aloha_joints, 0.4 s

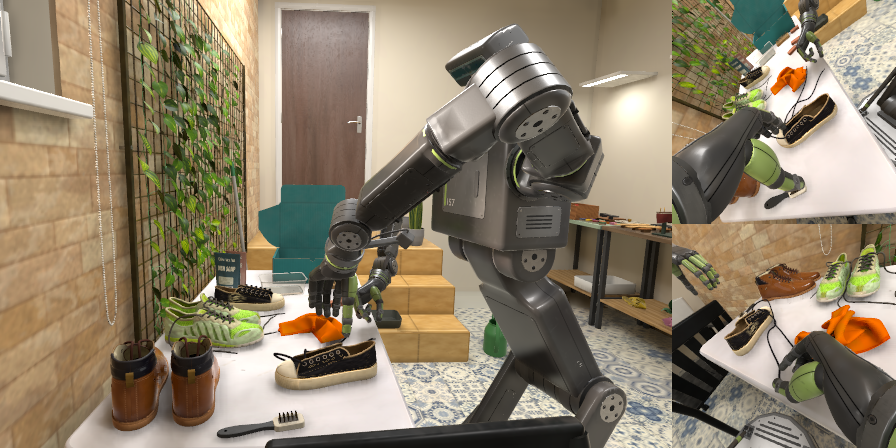R joints -33 77 -38 115 50 24 52, 218 -218 56, 1 82 -57, 100 -1 0, 5, tips 15 32 124, 16 61 125, 7 44 74, -10 40 66, -21 39 61. L joints 112 35 -138 106 -33 26 109, 416 93 184, 1 -1 -100, 3 100 -1, 80, tips 15 1 125, 21 -94 126, 4 -94 126, -13 -95 121, -28 -96 107. Torso joints 452. Base. Camera 643 811 467, -29 -95 -13, -96 29 2
[1.950, 0.615, -2.413, 1.843, -0.580, 0.459, 1.908, 0.84, 0.015, 0.001, 0.125, 0.021, -0.094, 0.126, 0.004, -0.094, 0.126, -0.013, -0.095, 0.121, -0.028, -0.096, 0.107, -0.580, 1.340, -0.661, 2.005, 0.870, 0.420, 0.914, 0.06, 0.015, 0.032, 0.124, 0.016, 0.061, 0.125, 0.007, 0.044, 0.074, -0.010, 0.040, 0.066, -0.021, 0.039, 0.061, 0.452, 0.000, 0.000, 0.000]

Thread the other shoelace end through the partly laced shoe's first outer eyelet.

[1.951, 0.615, -2.414, 1.845, -0.580, 0.458, 1.909, 0.83, 0.015, 0.001, 0.125, 0.021, -0.094, 0.126, 0.004, -0.094, 0.126, -0.013, -0.096, 0.121, -0.027, -0.096, 0.107, -0.668, 1.433, -0.620, 2.056, 0.961, 0.488, 0.855, 0.06, 0.015, 0.032, 0.124, 0.015, 0.062, 0.125, 0.007, 0.044, 0.074, -0.010, 0.041, 0.065, -0.021, 0.039, 0.060, 0.452, 0.000, 0.000, 0.000]
